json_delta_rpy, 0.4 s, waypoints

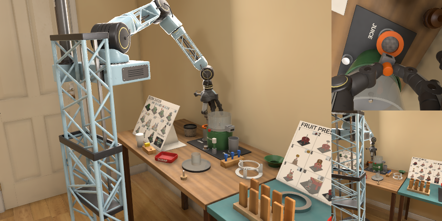R 740 20 175, 7 0 -100, 99 14 7, 12, tips 0 -17 174, 30 95 176, 0 18 177, -30 95 176. Camera -668 -1169 707, 64 73 -25, 74 -67 -5

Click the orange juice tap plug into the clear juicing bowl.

{"arm": {"position": {"x": -0.8, "y": -0.3, "z": 3.6}, "rotation": {"roll": 0.1, "pitch": -0.3, "yaw": -0.1}, "grip": 0.00, "thumb": {"thumb_x": 0.0, "thumb_y": 29.1, "thumb_z": -15.2}, "index": {"index_x": 0.0, "index_y": 0.5, "index_z": -0.3}, "middle": {"middle_x": 0.0, "middle_y": -47.1, "middle_z": -28.6}, "ring": {"ring_x": 0.0, "ring_y": 0.0, "ring_z": -0.1}}}
